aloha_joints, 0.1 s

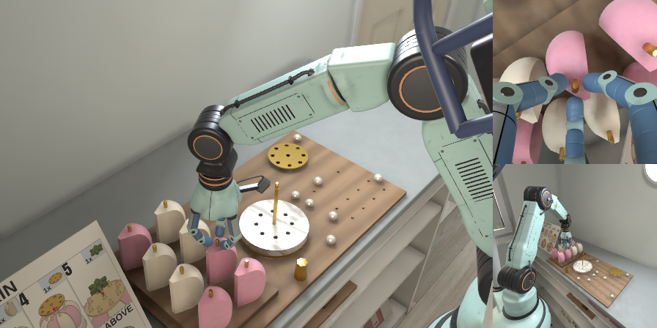R joints -26 21 97 -4 55 -91, 438 211 145, -1 0 -100, -49 87 0, 18, tips 0 -16 146, 15 9 146, -15 9 146. Torso joints 269. Base. Camera -87 742 970, 50 -58 -65, -75 -67 2
[-0.447, 0.361, 1.699, -0.076, 0.963, -1.594, 0.12, 0.000, -0.016, 0.146, 0.015, 0.009, 0.146, -0.015, 0.009, 0.146, 0.269, 0.000, 0.000, 0.000]

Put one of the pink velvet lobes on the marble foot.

[-0.446, 0.365, 1.708, -0.077, 0.950, -1.593, 0.07, 0.000, -0.011, 0.146, 0.011, 0.007, 0.146, -0.011, 0.007, 0.146, 0.269, 0.000, 0.000, 0.000]
